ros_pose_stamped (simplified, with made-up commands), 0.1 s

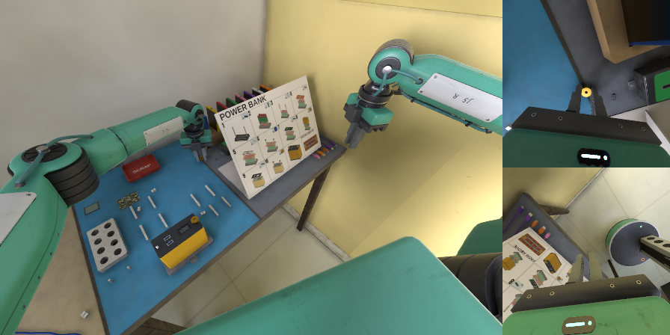R 437 -438 212, 0 0 -100, -99 14 0, 11. L 733 -25 14, 0 0 -100, -19 -98 0, 18. Base. Camera 131 -29 559, 65 -23 -73, -33 -94 0
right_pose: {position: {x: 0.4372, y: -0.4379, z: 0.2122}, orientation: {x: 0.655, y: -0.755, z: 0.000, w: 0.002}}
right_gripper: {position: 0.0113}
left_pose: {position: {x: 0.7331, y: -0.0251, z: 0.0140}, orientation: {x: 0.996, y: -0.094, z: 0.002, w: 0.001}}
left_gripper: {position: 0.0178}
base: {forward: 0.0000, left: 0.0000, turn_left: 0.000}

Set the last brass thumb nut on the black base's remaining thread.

right_pose: {position: {x: 0.4372, y: -0.4377, z: 0.2123}, orientation: {x: 0.655, y: -0.755, z: 0.000, w: 0.002}}
left_pose: {position: {x: 0.7328, y: -0.0253, z: 0.0195}, orientation: {x: 0.996, y: -0.094, z: 0.002, w: 0.001}}
left_gripper: {position: 0.0001}
base: {forward: -0.0001, left: 0.0001, turn_left: 0.000}
